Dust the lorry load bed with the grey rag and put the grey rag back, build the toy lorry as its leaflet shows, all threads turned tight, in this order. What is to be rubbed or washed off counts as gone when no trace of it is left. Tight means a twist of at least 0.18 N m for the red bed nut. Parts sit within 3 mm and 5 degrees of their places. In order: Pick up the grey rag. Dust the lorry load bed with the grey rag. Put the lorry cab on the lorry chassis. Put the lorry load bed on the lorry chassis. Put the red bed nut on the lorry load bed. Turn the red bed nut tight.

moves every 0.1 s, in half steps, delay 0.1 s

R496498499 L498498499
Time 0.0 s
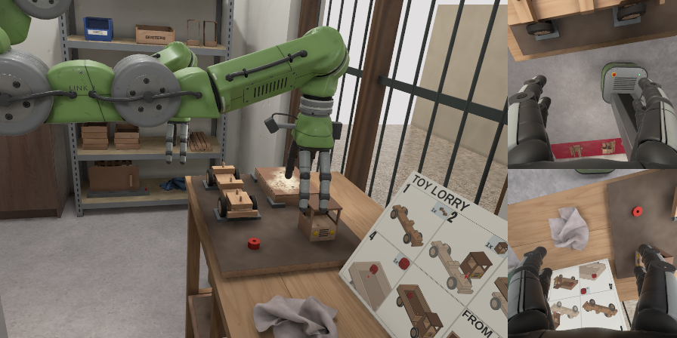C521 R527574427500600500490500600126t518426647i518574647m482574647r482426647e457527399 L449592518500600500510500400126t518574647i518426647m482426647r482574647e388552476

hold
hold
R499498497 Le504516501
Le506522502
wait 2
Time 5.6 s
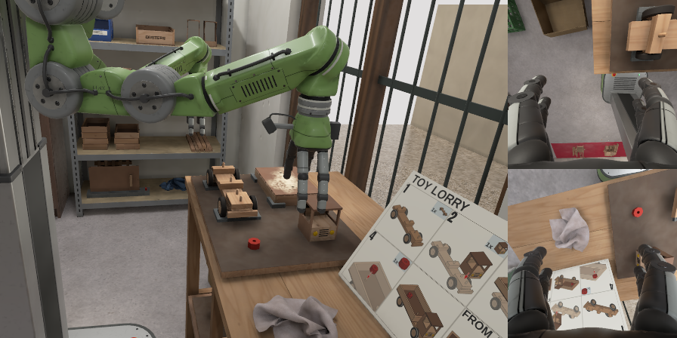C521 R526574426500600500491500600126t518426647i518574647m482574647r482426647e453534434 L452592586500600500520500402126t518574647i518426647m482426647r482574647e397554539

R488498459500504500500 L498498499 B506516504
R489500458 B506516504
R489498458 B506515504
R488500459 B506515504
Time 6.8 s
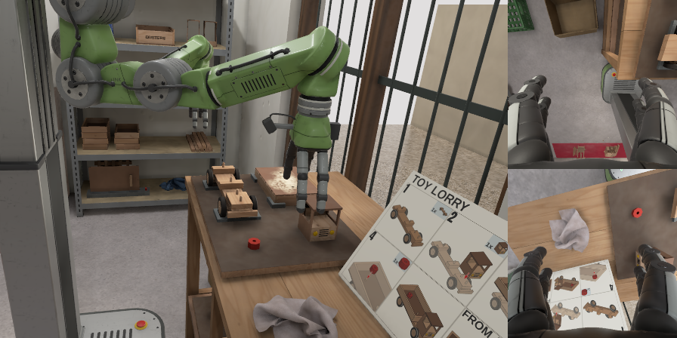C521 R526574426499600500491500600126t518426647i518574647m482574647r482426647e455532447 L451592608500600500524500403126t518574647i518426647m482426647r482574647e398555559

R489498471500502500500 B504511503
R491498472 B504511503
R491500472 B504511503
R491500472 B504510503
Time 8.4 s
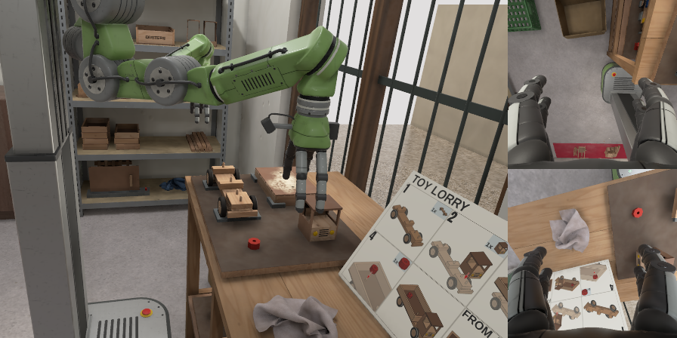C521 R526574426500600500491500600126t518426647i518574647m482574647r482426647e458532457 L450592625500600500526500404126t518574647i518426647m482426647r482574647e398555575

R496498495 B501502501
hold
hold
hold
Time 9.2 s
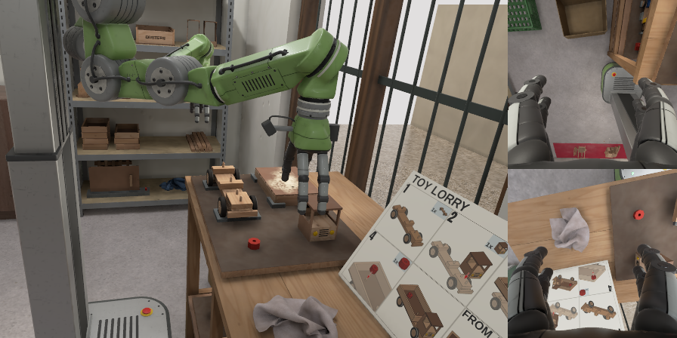C521 R526576426500600500484500599125t518430647i518570647m482570647r482430647e458532458 L450592626500600500527500404126t518574647i518426647m482426647r482574647e398555576

R500542477500446500500t500509499i500489499m500489499r500511499
R501546475500442500500t500506500i500489500m500489500r500511500
R502546473499440497500t500505500i500489500m500489500r500511500
R502546473499440497500t500506500i500488500m500488500r500512500
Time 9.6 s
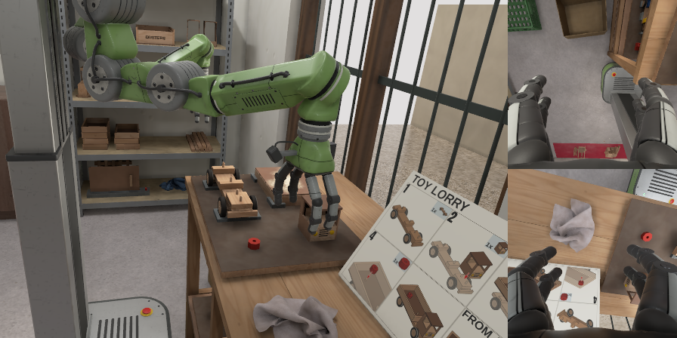C521 R527585421499600500448499585098t518442647i518556647m482556647r482444647e459534455 L450592626500600500527500404126t518574647i518426647m482426647r482574647e398555576

R501546475498442499500t500507500i500489500m500489500r500511500
R501546475498442499500t500508500i500490500m500490500r500510500
R501546475501440498500t500508500i500495500m500495500r500505500
R501546475501440498500t500508500i500497500m500497500r500503500
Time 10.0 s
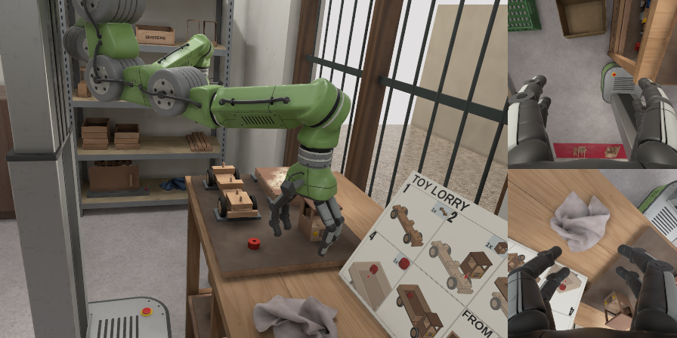C521 R528595415499600500416499555077t518450647i518543647m482543647r482457647e460537453 L450592626500600500527500404126t518574647i518426647m482426647r482574647e398555576

R501546475498442499500t500498500i500498500m500498500r500502500
R500546474498442499500t500507500i500483498m500483498r500517498
R501544472499440497500t500501500i500499500m500499500r500501500
R501544475499442497500t500504500
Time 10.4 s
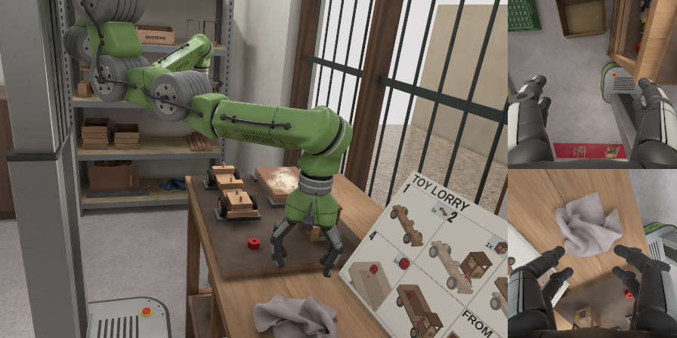C521 R528606409499600501401499514063t518456647i518535646m482535646r482465646e463538450 L450592626500600500527500404126t518574647i518426647m482426647r482574647e398555576

R502544478498446499500t500502500
R500534481498456499500
R498524487499468497500
R499510494499484497500
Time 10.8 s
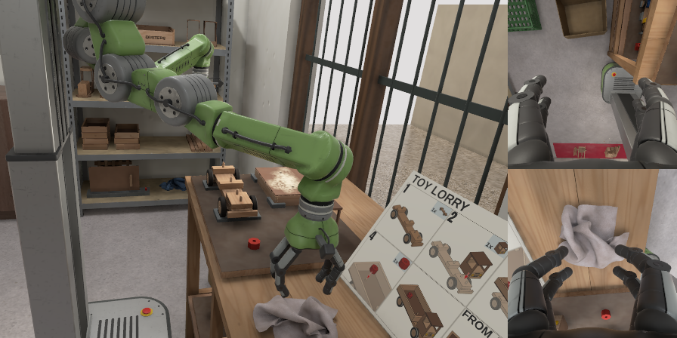C521 R529614405499600500402499478066t518459647i518540647m482540647r482460647e465539446 L450592626500600500527500404126t518574647i518426647m482426647r482574647e398555576

hold
hold
R497498501500500500500
hold
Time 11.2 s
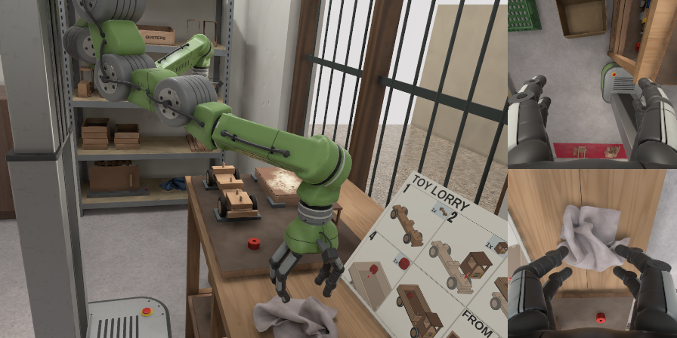C521 R529615404500600500404500474065t518459647i518541647m482541647r482459647e465540446 L450592626500600500527500404126t518574647i518426647m482426647r482574647e398555576

hold
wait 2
R496496502
hold
R496496502
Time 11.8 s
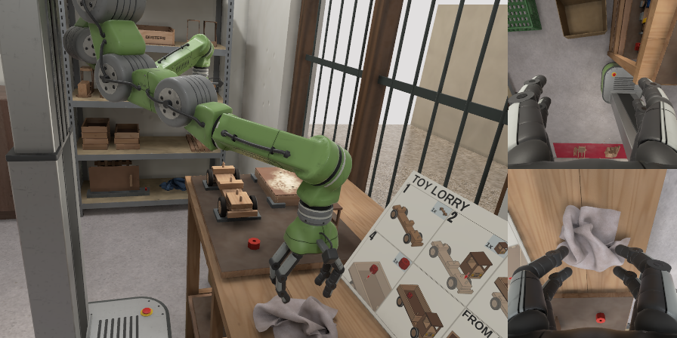C521 R529615404500600500404500473065t518459647i518541647m482541647r482459647e465540446 L450592626500600500527500404126t518574647i518426647m482426647r482574647e398555576

hold
hold
hold
R499522502
R499546502t500503500i500497500m500497500r500503500
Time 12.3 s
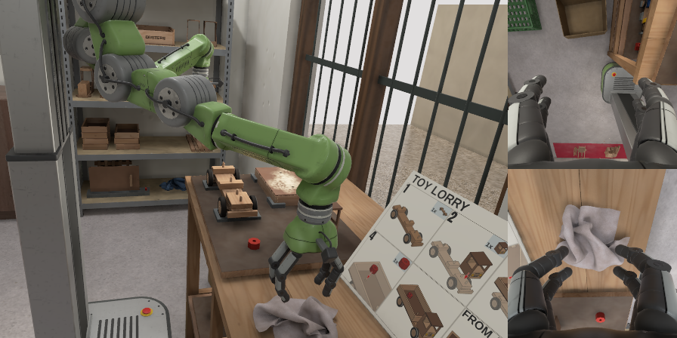C521 R529615404500600500404500473065t518459647i518541647m482541647r482459647e465540446 L450592626500600500527500404126t518574647i518426647m482426647r482574647e398555576

R497558501t500508500i500492500m500492500r500508500
R498556499t500512500i500488500m500488500r500512500
R497552501t500504499i500494499m500494499r500506499
R497542501t500518495i500475493m500475493r500525493
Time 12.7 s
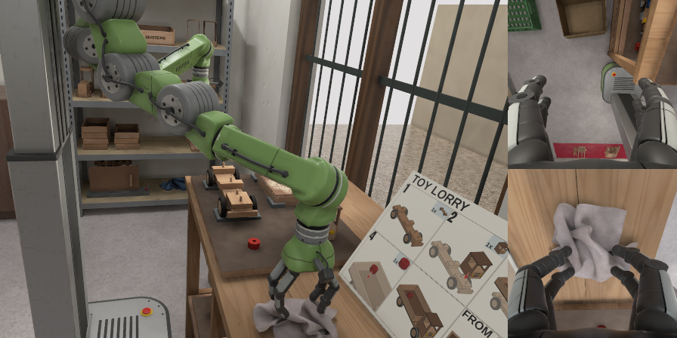C521 R529626404499600500404500473052t518466647i518534647m482534647r482466647e467543445 L450592626500600500527500404126t518574647i518426647m482426647r482574647e398555576

R499524502t500531488i500457481m500457481r500543481
Rt500534486i500455477m500455477r500545477
Rt500521492i500474488m500473488r500527488
Rt500515494i500482492m500478490r500522490
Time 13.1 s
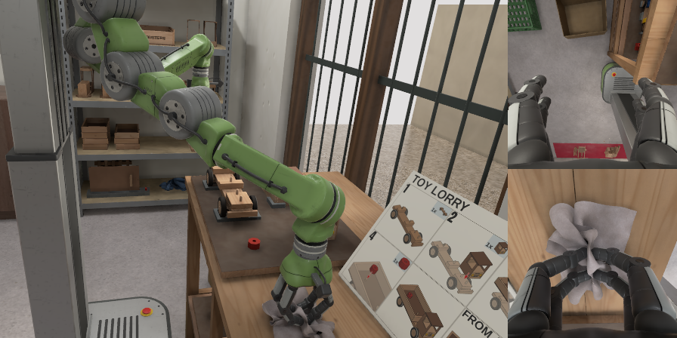C521 R529633404500600500404500473000t518489640i518504637m482508639r482492639e468545444 L450592626500600500527500404126t518574647i518426647m482426647r482574647e398555576

Rt500522489i500473484m500469482r500531482
R497498501t500525486i500470480m500466477r500534477
Rt500526485i500469479m500465476r500535476
Ri500468478m500464475r500536475
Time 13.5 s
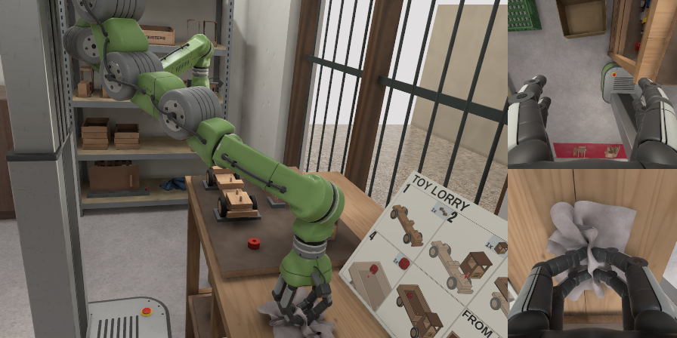C521 R529632404500600500404500473000t518490642i518505640m482507641r482492641e468545444 L450592626500600500527500404126t518574647i518426647m482426647r482574647e398555576

Rt500527484i500467477
Rr500537474
Ri500466476m500463473r500537473
Rt500528483
Rr500538473
Rt500528482
Ri500465474m500462472r500538472
Rt500529482
hold
R496492502
R497470505499500497500t500529481i500464474r500538471
R498444508501500494500
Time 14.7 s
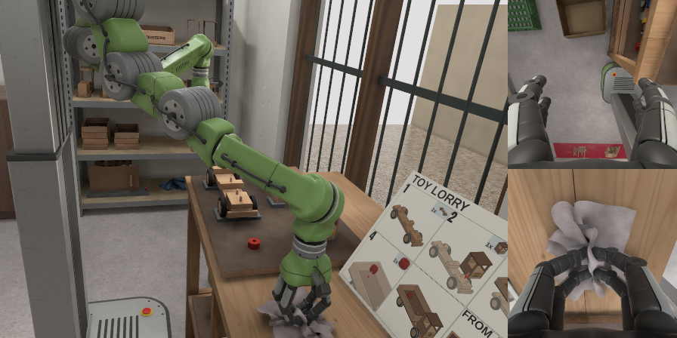C521 R529632404500600500404500473000t518491644i518505641m482508642r482493642e467545444 L450592626500600500527500404126t518574647i518426647m482426647r482574647e398555576

R496418514504500490500
R494400517504500490500m500461471
R493394524504500490500
R493396531505500489500
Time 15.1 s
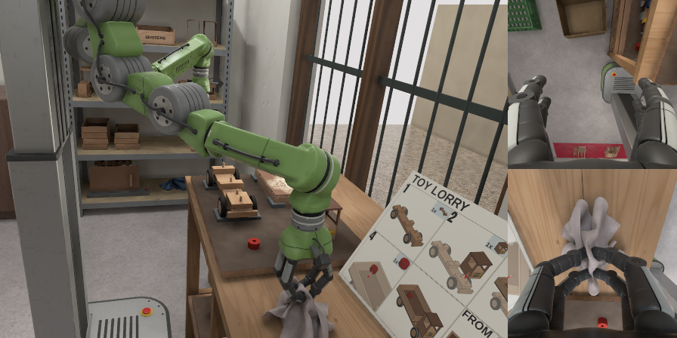C521 R529617407506600501404506473000t518491644i518505641m482508642r482493642e461543448 L450592626500600500527500404126t518574647i518426647m482426647r482574647e398555576

R493404545505500489500r500539471
R493412561505500489500
R490430581505500491500
R487448593504500493500
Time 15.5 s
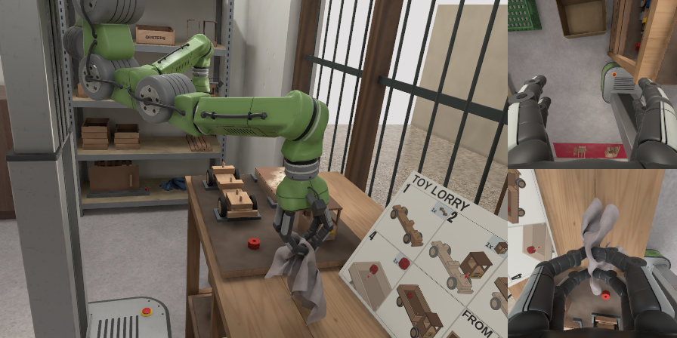C521 R528596416515599503405516474000t518491644i518505641m482507642r482492643e453541455 L450592626500600500527500404126t518574647i518426647m482426647r482574647e398555576

R488468603503500495500e463520545 Le500498500
R488484608503500495500
R487496609
R487500609504498498500
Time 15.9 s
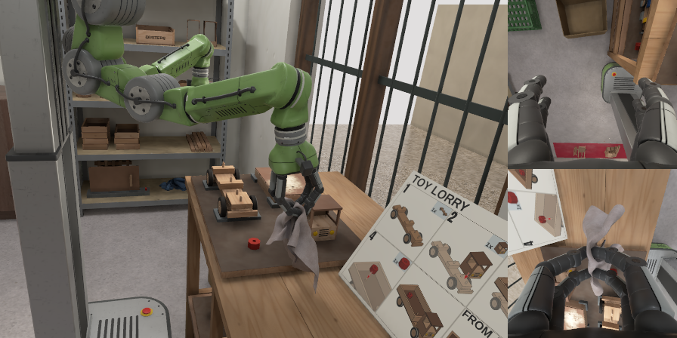C521 R525589436520598504406521474000t518491644i518505641m482507642r482492643e444544465 L450592626500600500527500404126t518574647i518426647m482426647r482574647e398555576

R488504610505498496500
R488502610
R487502609502500497500
R487502609502500497500
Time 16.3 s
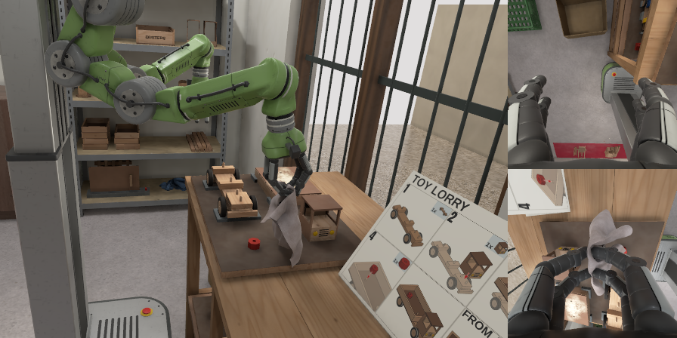C521 R523589460523597506406523474000t518490644i518505641m482507642r482492643e436547472 L450592626500600500527500404126t518574647i518426647m482426647r482574647e398555576

R488502608503500495500
R488502608
R488502608505500496500
R488502608
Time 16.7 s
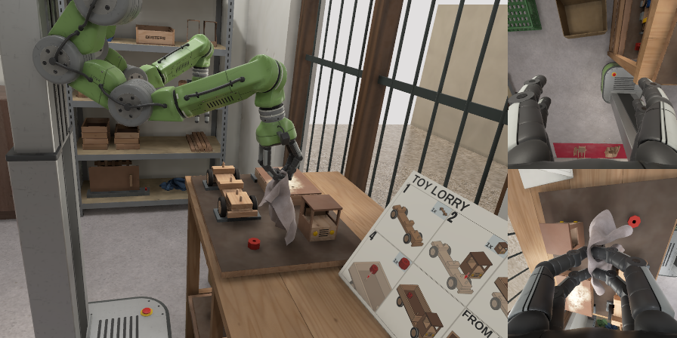C521 R521589483526596506407526474000t518490644i518505641m482507642r482492643e431550476 L450592626500600500527500404126t518574647i518426647m482426647r482574647e398555576

R486502607502500497500
R486502607503500495500
R486502607503498495500
R488500608503498495500
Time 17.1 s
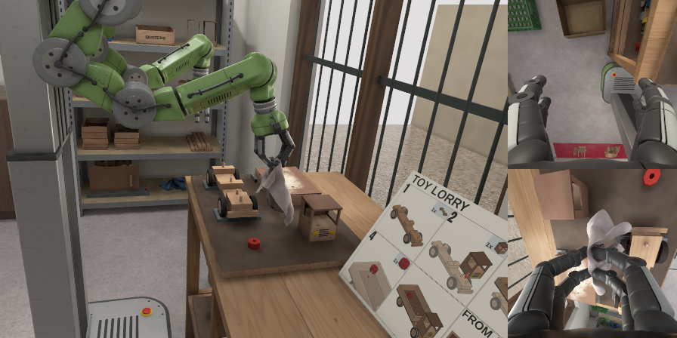C521 R519590506528596507408529475000t518490644i518505641m482507642r482492643e430552479 L450592626500600500527500404126t518574647i518426647m482426647r482574647e398555576

R489502606
R489506606504500498500
R489512606502500497500
R488522603502500497500
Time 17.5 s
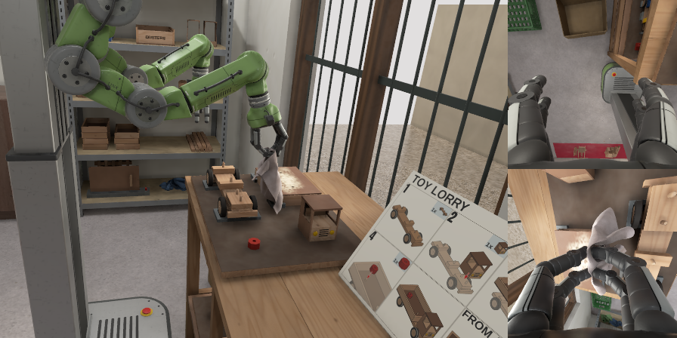C521 R516591528531595508409532475000t518490644i518505641m482507642r482492643e434553485 L450592626500600500527500404126t518574647i518426647m482426647r482574647e398555576

R489534599
R489546594504498498500
R489556590
R491562584
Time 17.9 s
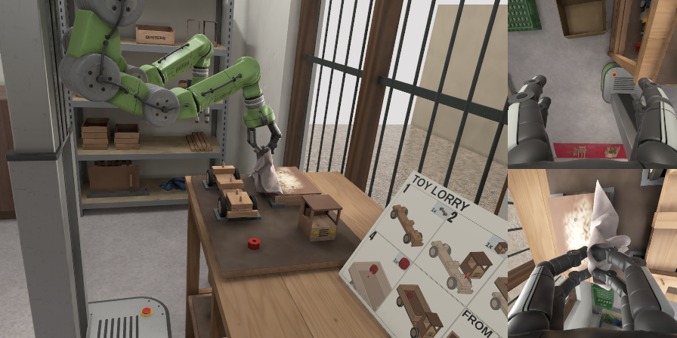C521 R514598550532594508409533475000t518490644i518505641m482507642r482492643e439555494 L450592626500600500527500404126t518574647i518426647m482426647r482574647e398555576

R492564575
R492560566
R494552543
R497544524
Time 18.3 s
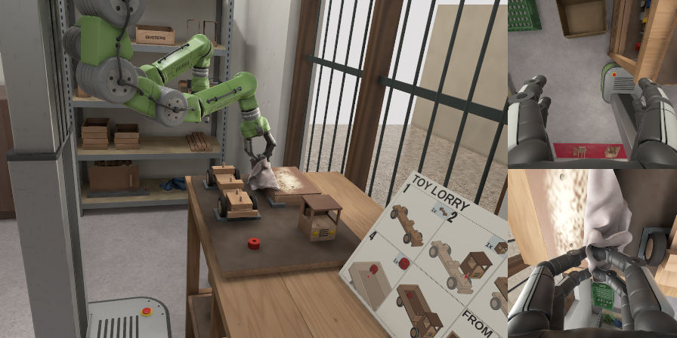C521 R512611567532594508409533475000t518490644i518505641m482507642r482492643e442557503 L450592627500600500527500404126t518574647i518426647m482426647r482574647e398555576

R499540506
R498532499
R499520494
hold
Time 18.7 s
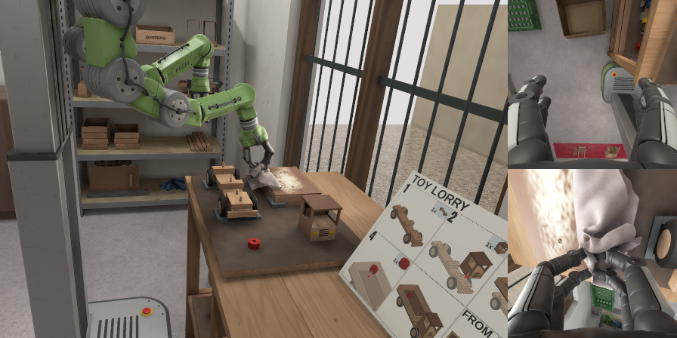C521 R512620570533594509409534475000t518490644i518505641m482507642r482492643e443558505 L450592627500600500527500404126t518574647i518426647m482426647r482574647e398555576

hold
hold
hold
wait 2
R526504504
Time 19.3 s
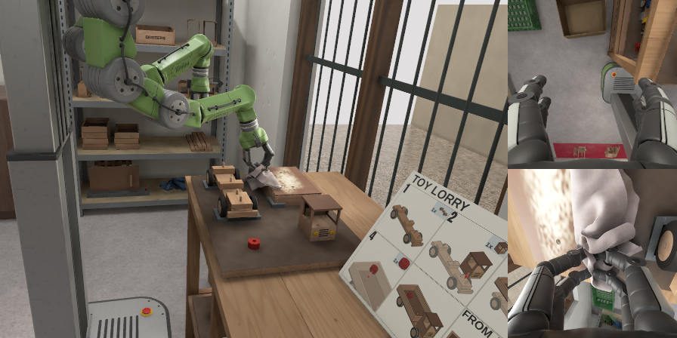C521 R512620570533594509409534475000t518490644i518505641m482507642r482492643e443559504 L450592627500600500527500404126t518574647i518426647m482426647r482574647e398555576

R555506513
R584508519
R600508521
R606512523
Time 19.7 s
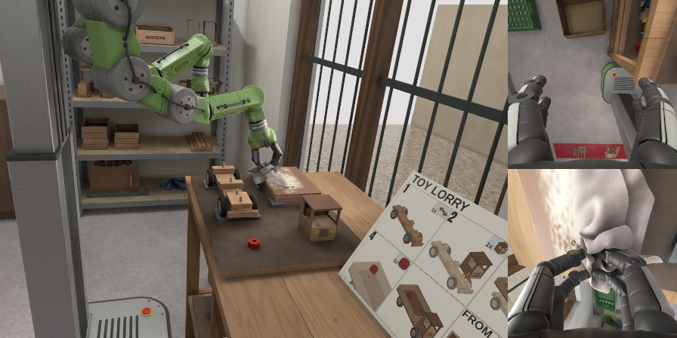C521 R522620573533594509409534475000t518490644i518505641m482507642r482492643e451555510 L450592626500600500527500404126t518574647i518426647m482426647r482574647e398555576

R601514520
R578514496
R552514466
R530514443
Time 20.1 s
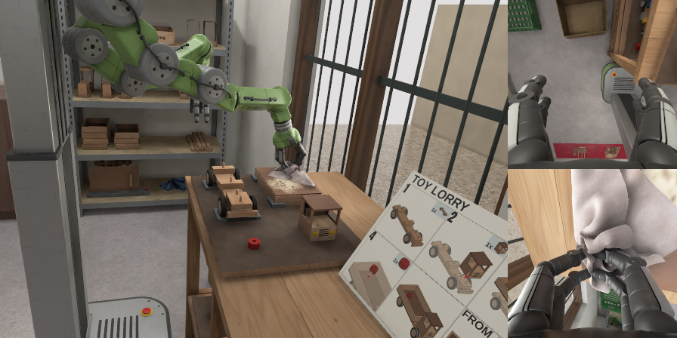C521 R542620578532594510409534475000t518490644i518505641m482507642r482492643e467543520 L450592627500600500527500404126t518574647i518426647m482426647r482574647e398555576

R510514434
R472514438m500462472
R433514449
R401514458
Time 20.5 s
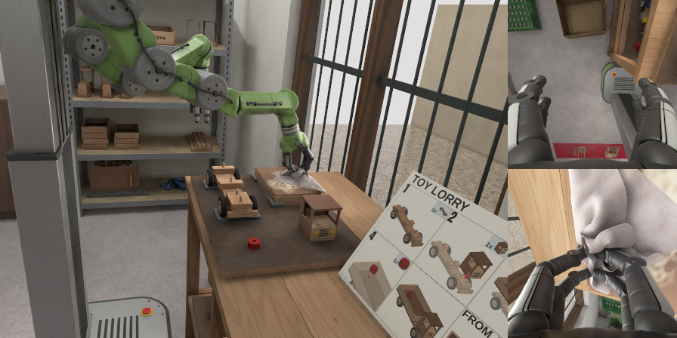C521 R545620568533594510410535475000t518490644i518505641m482507642r482492643e465548513 L450592626500600500527500404126t518574647i518426647m482426647r482574647e398555576

R388514461
R389514462
R405512460
R442514450
